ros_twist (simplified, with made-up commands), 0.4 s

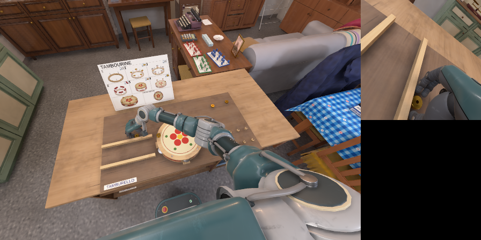R 531 138 34, 0 0 -100, 14 99 0, 33, tips 15 22 124, 24 71 125, 6 71 125, -10 40 66, -22 39 60. Base. Camera 121 -20 759, 52 -14 -84, -27 -96 0

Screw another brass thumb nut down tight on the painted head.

twist: {linear: {x: 0.000, y: 0.000, z: -0.010}, angular: {x: 0.00, y: 0.00, z: 0.00}}
gripper: {position: 0.031}
thumb: {thumb_x: 0.000, thumb_y: 0.008, thumb_z: 0.000}
index: {index_x: 0.000, index_y: -0.005, index_z: 0.000}
middle: {middle_x: -0.001, middle_y: -0.007, middle_z: 0.000}
ring: {ring_x: 0.000, ring_y: 0.000, ring_z: 0.000}
little: {little_x: 0.000, little_y: 0.000, little_z: 0.000}
cmd_vel: {linear: {x: 0.000, y: 0.000}, angular: {z: 0.000}}
